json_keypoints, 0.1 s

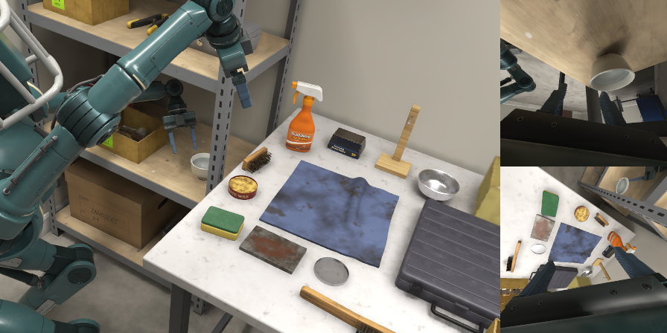R 547 -123 1177, 40 20 -89, 0 98 22, 110. L 551 361 677, 12 -61 -78, 98 -6 19, 61. Camera 238 -1002 1633, 31 75 -58, 95 -29 14
{"right": {"points": [499.1, -146.8, 1284.1, 547.4, -186.5, 1162.8, 547.4, -59.6, 1191.0]}, "left": {"points": [536.7, 433.5, 771.3, 590.7, 358.3, 684.8, 511.7, 362.8, 669.3]}}

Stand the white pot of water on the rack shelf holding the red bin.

{"right": {"points": [499.2, -146.8, 1284.1, 547.5, -186.5, 1162.8, 547.5, -59.6, 1191.0]}, "left": {"points": [499.8, 431.4, 794.0, 571.1, 355.1, 711.1, 457.2, 361.5, 688.8]}}
